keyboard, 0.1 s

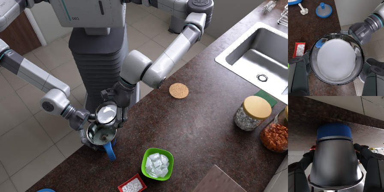R -173 780 359, 77 53 -35, 41 -1 91, 94, tips 0 -59 145, 12 51 147, -12 54 147. L -127 659 374, -44 84 -32, -52 5 85, 74, tips 0 47 145, 12 -43 147, -12 -44 147. Camera 836, 0 81 58, 100 0 0

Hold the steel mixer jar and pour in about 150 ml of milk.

R> x15 L> a4 f2 s2 l1 x14
